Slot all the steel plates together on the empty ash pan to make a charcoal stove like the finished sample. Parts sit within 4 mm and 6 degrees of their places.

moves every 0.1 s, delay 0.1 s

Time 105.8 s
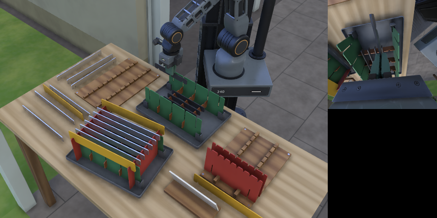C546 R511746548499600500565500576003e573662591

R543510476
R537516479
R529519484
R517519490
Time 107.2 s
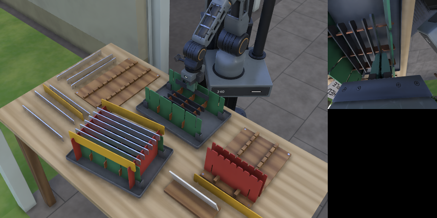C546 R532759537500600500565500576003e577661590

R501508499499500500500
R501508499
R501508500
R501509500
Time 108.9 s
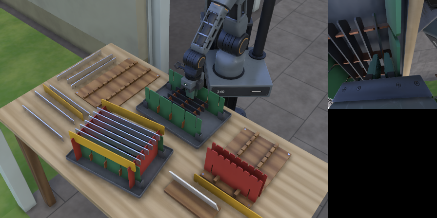C546 R532766535500600499565500576013e572662585

R500461499
R502466495
R504476489499500499523
R510486475498500497500
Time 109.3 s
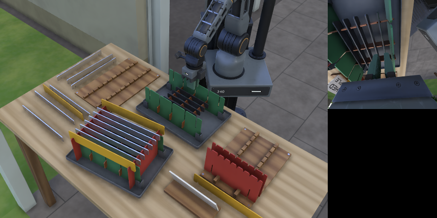C546 R532752534500600499565501576013e578661592

R516493461497500496500
R520496452496500495500
R522496449495500494500
R522496448495500494500
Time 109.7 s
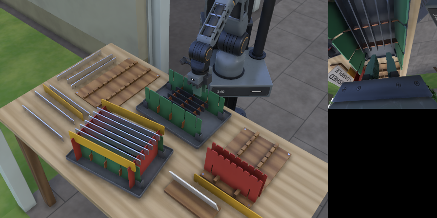C546 R539748517506600494565500576026e576662587

R522497447495500494500
R523497447495500494500
R523496447494500494500
R522496448494500494500
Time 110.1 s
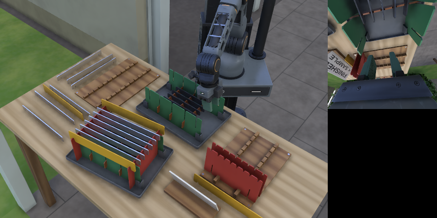C546 R549746495515598488565500576036e572665574

R522496448495500494500
R522496447495500494500
R522496446495501495500
R522497447494501495500
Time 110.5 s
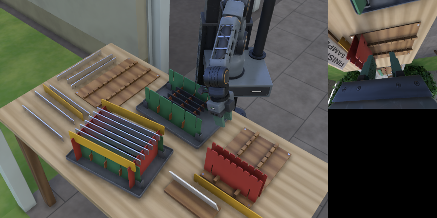C546 R558744473523595481564500576036e571671561

R522497448494500494500
R522496447495500494500
R521496447495500494500
R519497452495501495500
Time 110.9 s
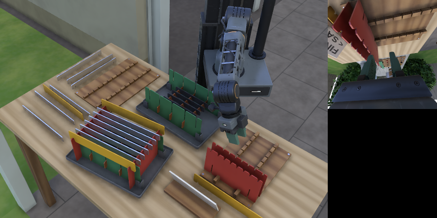C546 R568742450531592475565500576036e571681546

R517497458495501495500
R512497469496500496500
R508499479
R503499490
